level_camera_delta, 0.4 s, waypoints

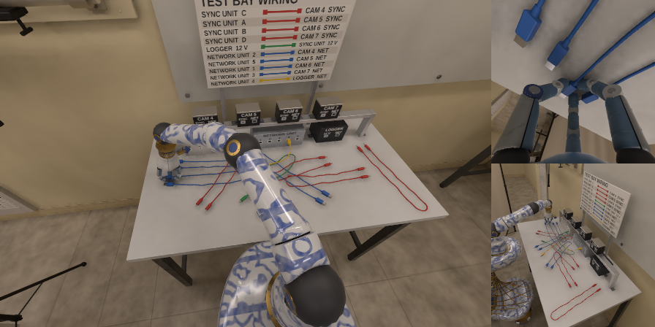R -330 707 521, -21 98 -1, 28 5 -96, 18, tips 0 -17 148, 13 8 146, -15 10 147. Base. Head -8 50. Camera 1523, 0 77 64, 100 0 0

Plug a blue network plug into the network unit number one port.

R499507499500500500494t500503498i496497499m503497498 B500500500
